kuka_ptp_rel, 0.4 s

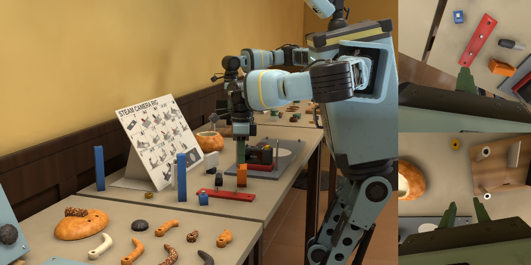R joints 102 69 -94 99 89 -85 32, 450 -428 1005, 1 1 -100, -4 -100 -1, 40. L joints 108 76 -106 123 86 -80 49, 360 362 981, 0 -1 -100, 2 -100 1, 0. Torso joints 497. Base. Camera 294 1717 1376, 14 -97 -22, -99 -14 -2

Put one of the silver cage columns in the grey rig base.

R: PTP_REL {A1 1.80, A2 -3.28, A3 -1.52, A4 -8.92, A5 1.41, A6 -0.15, A7 22.38}
L: PTP_REL {A1 0.12, A2 0.05, A3 0.08, A4 0.08, A5 0.03, A6 -0.09, A7 0.03}
